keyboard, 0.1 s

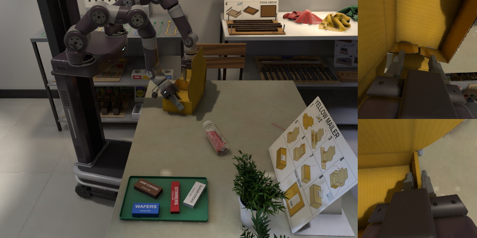R -9 835 1324, 60 70 -38, -29 -25 -92, 22. L 46 799 1552, 1 100 0, -95 1 30, 60. Base. Camera 1628, -2 57 82, 100 3 0

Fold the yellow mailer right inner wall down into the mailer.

R> f3 x2
